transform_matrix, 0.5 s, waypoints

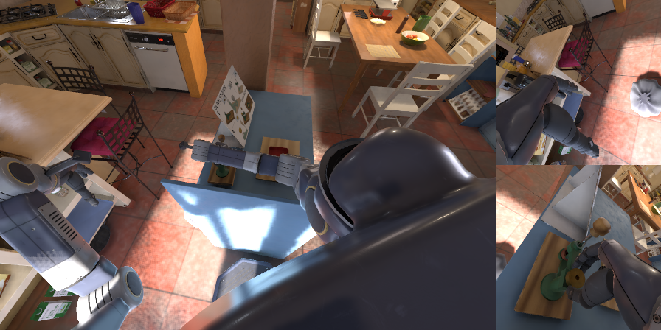R 564 -216 992, 0 0 -100, 60 -80 0, 28, tips 16 25 124, 24 68 125, 6 68 125, -10 40 63, -21 39 56. L 545 191 1209, 0 0 -100, -100 0 0, 96, tips 15 12 123, 21 -106 124, 4 -106 125, -13 -107 122, -28 -104 102. Base. Head -36 56. Camera 93 -41 1663, 46 -33 -83, -58 -81 0
right matrix: 0.802 0.597 -0.005 0.564 0.597 -0.802 -0.001 -0.216 -0.005 -0.002 -1.000 0.992; gripper: 0.028; thumb: 0.016 0.025 0.124; index: 0.024 0.068 0.125; middle: 0.006 0.068 0.125; ring: -0.010 0.040 0.063; little: -0.021 0.039 0.056
left matrix: 0.000 -1.000 -0.002 0.545 -1.000 0.000 -0.001 0.191 0.001 0.002 -1.000 1.209; gripper: 0.096; thumb: 0.015 0.012 0.123; index: 0.021 -0.106 0.124; middle: 0.004 -0.106 0.125; ring: -0.013 -0.107 0.122; little: -0.028 -0.104 0.102
base: 0.000 0.000 0.000
head: -0.620 0.971

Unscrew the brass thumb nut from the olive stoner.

right matrix: -0.103 0.995 -0.005 0.565 0.995 0.103 0.000 -0.216 0.001 -0.005 -1.000 0.992; gripper: 0.013; thumb: 0.015 0.044 0.119; index: 0.022 0.060 0.123; middle: 0.006 0.060 0.122; ring: -0.010 0.040 0.059; little: -0.021 0.040 0.052
left matrix: 0.000 -1.000 -0.003 0.546 -1.000 0.000 0.000 0.190 0.000 0.003 -1.000 1.209
head: -0.618 0.970
